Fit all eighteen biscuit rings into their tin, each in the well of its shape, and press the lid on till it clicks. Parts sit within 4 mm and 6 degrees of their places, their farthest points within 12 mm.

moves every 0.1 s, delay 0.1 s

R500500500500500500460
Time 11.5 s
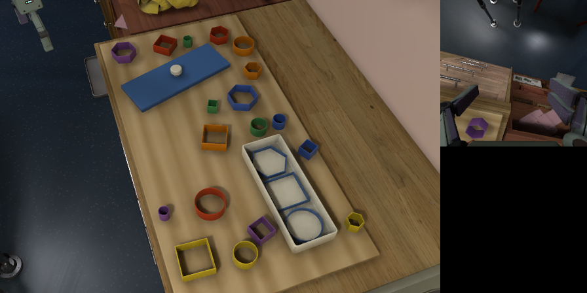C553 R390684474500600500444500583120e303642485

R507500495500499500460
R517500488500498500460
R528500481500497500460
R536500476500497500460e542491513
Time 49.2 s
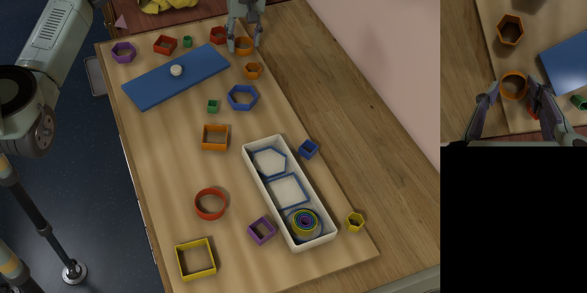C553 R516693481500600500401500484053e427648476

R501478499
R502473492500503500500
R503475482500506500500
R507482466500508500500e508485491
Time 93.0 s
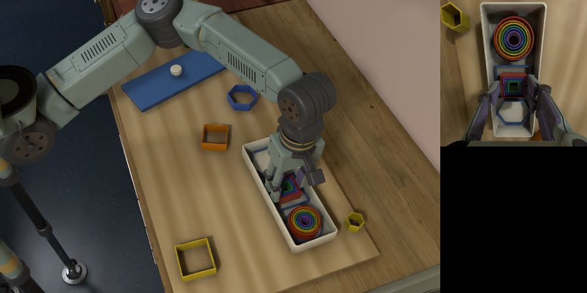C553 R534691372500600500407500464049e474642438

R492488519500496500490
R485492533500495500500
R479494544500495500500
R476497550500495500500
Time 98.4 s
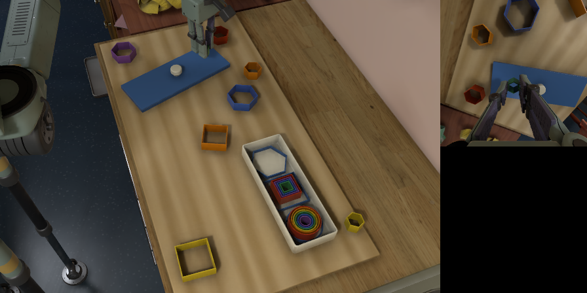C553 R493680459500600501431500427022e405641477

R524501452499499500500
R524500451499498500500
R523500453e536499491
R523500452500499499500e541506491
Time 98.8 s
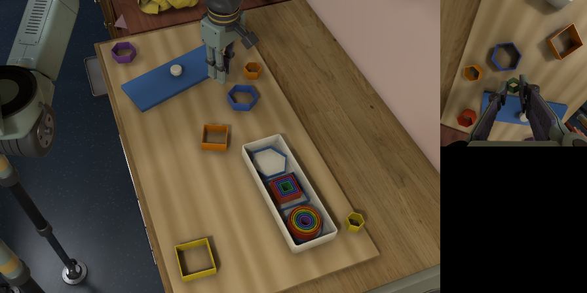C553 R504681435499600500433500426022e424637472

R524501453500499499500
R525500451499498499500
R524500452
R524500452500499500500e543507478
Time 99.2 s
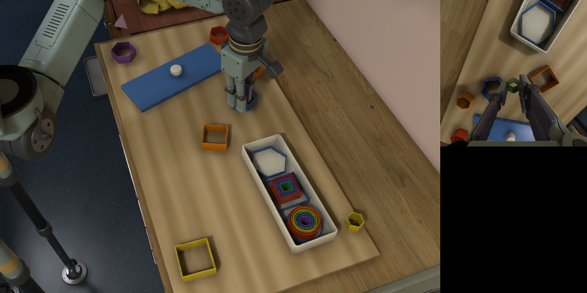C553 R514681417500600500435500424022e438636467

R523501452500499500500e543509476
R523502453500498500500e538504473
R519502461500498499500
R515503471
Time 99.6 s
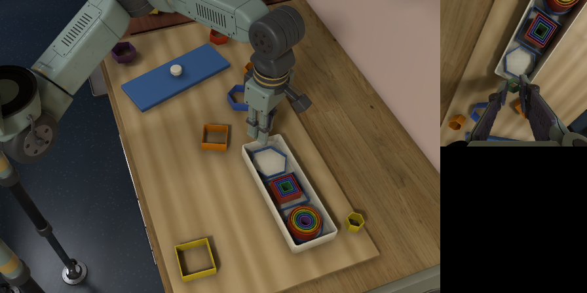C553 R524681396499600500437500423022e456638456

R509505483
R504505492
R501504498
R500503500500499500500
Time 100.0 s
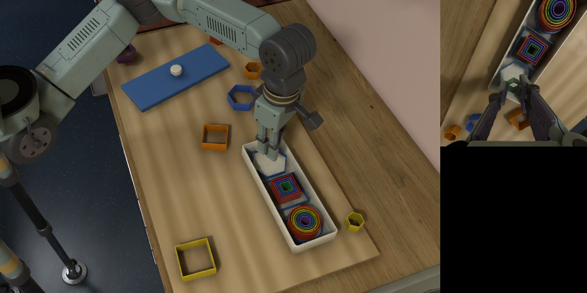C553 R527683390500600500437500422022e462638450

R500503500
R500503500
hold
hold
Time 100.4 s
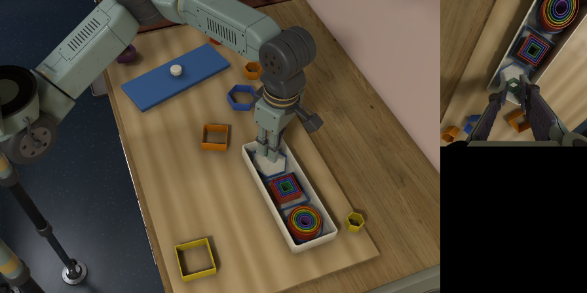C553 R527684390500600500438500422022e462639450

hold
R500501500500501500500
R500503500
R500507500
R500509500
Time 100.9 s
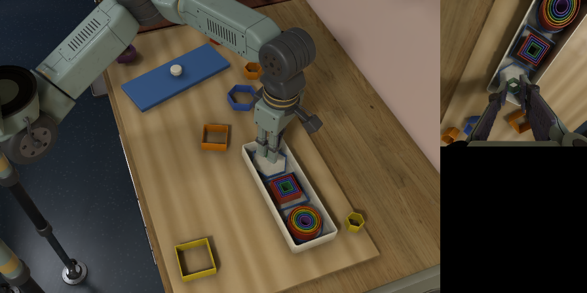C553 R527685390500600500437500422022e462639451

R500512500
R500513501
R500511501
R500507500499500500510
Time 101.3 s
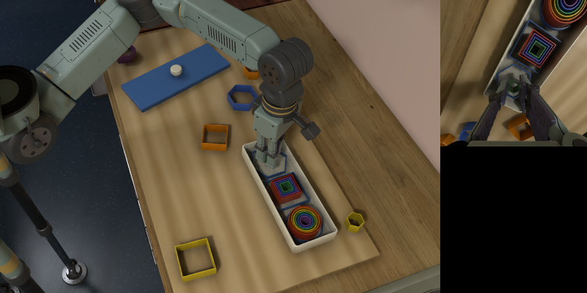C553 R527691390500600500437500422022e462641452

R500503500500500500503
hold
hold
hold
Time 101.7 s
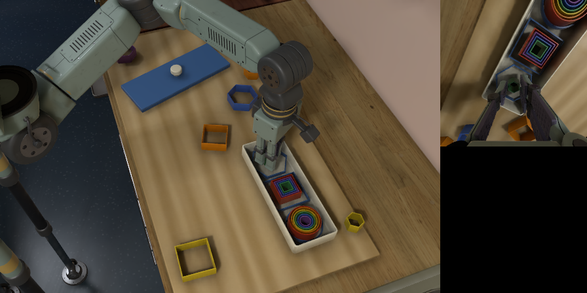C553 R527692390500600500437500422025e462642452

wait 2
R500491500
R500483499
R505483494500497500500
R512487488500494500521
